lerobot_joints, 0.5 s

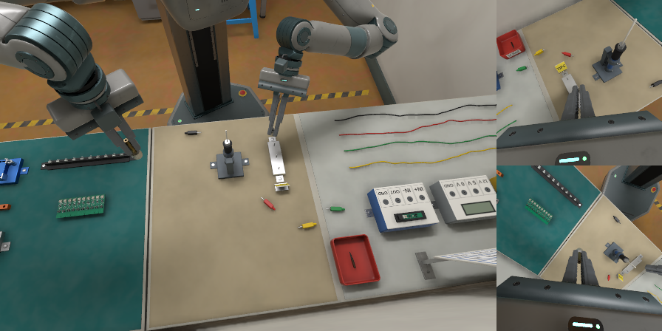R joints -43 117 56 116 -69 90 -141, 491 -389 274, 0 0 -100, -13 99 0, 8. L joints 62 24 -69 131 -133 90 49, 524 -34 108, 41 -40 -82, -70 -72 0, 6. Torso joints 614. Base. Camera 856 -319 777, -36 22 -90, 50 87 1
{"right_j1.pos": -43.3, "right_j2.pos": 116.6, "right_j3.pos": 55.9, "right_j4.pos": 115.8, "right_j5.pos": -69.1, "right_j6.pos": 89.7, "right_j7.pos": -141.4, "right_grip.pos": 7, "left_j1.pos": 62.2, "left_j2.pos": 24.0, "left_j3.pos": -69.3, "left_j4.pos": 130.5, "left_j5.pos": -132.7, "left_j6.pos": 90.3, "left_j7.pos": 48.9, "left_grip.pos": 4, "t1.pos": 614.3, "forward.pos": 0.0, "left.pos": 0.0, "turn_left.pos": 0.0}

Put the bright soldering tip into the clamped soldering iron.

{"right_j1.pos": -43.3, "right_j2.pos": 116.6, "right_j3.pos": 55.9, "right_j4.pos": 115.8, "right_j5.pos": -69.1, "right_j6.pos": 89.8, "right_j7.pos": -141.4, "right_grip.pos": 0, "left_j1.pos": 74.7, "left_j2.pos": 15.3, "left_j3.pos": -62.2, "left_j4.pos": 125.5, "left_j5.pos": -116.2, "left_j6.pos": 94.7, "left_j7.pos": 45.2, "left_grip.pos": 0, "t1.pos": 614.2, "forward.pos": 0.0, "left.pos": 0.1, "turn_left.pos": 0.0}
